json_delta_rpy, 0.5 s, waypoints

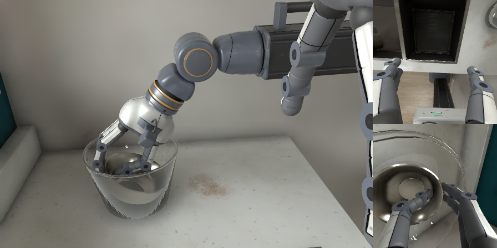R 862 -150 74, 61 1 -79, 79 3 61, 13, tips 0 -12 145, 12 18 150, -12 17 150. L 652 158 290, 0 0 -100, 0 -100 0, 126, tips 0 75 145, 12 -74 147, -12 -74 147. Camera 765 340 405, -7 -89 -46, -100 9 -3

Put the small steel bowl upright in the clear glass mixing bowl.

{"right": {"position": {"x": -1.9, "y": 0.6, "z": 9.3}, "grip": 0.06, "thumb": {"thumb_x": 0.0, "thumb_y": 3.7, "thumb_z": -1.4}, "index": {"index_x": 0.0, "index_y": -1.7, "index_z": -0.5}, "middle": {"middle_x": 0.0, "middle_y": -1.5, "middle_z": -0.4}}, "left": {"position": {"x": 0.0, "y": -0.1, "z": 0.0}, "rotation": {"roll": 0.0, "pitch": -0.1, "yaw": 0.0}}}
